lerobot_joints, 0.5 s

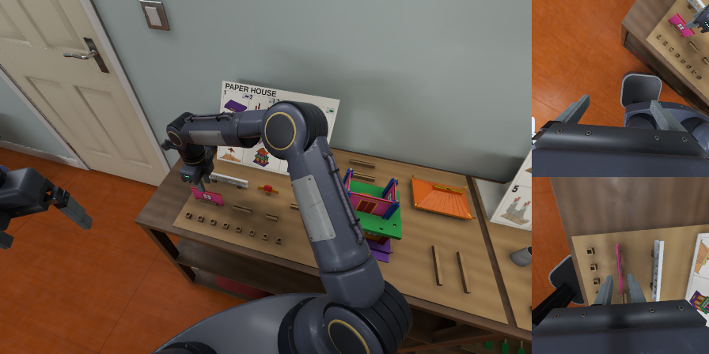R joints -20 61 13 66 -32 68 -14, 548 36 114, -1 -1 -100, 84 -55 0, 26. L joints -17 -8 -8 100 -21 91 10, 324 279 361, 0 0 -100, 0 -100 0, 110. Torso joints 479. Base. Camera 46 -20 727, 60 -18 -78, -29 -96 0
{"right_j1.pos": -20.2, "right_j2.pos": 61.1, "right_j3.pos": 12.9, "right_j4.pos": 65.5, "right_j5.pos": -31.7, "right_j6.pos": 67.9, "right_j7.pos": -13.5, "right_grip.pos": 24, "left_j1.pos": -16.8, "left_j2.pos": -8.1, "left_j3.pos": -7.6, "left_j4.pos": 100.3, "left_j5.pos": -20.9, "left_j6.pos": 91.1, "left_j7.pos": 9.5, "left_grip.pos": 100, "t1.pos": 479.0, "forward.pos": 0.0, "left.pos": 0.0, "turn_left.pos": 0.0}

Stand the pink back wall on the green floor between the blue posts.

{"right_j1.pos": -20.2, "right_j2.pos": 61.7, "right_j3.pos": 12.7, "right_j4.pos": 65.3, "right_j5.pos": -31.8, "right_j6.pos": 67.2, "right_j7.pos": -13.5, "right_grip.pos": 24, "left_j1.pos": -16.8, "left_j2.pos": -8.1, "left_j3.pos": -7.6, "left_j4.pos": 100.3, "left_j5.pos": -20.9, "left_j6.pos": 91.1, "left_j7.pos": 9.5, "left_grip.pos": 100, "t1.pos": 479.0, "forward.pos": 0.0, "left.pos": 0.0, "turn_left.pos": 0.0}
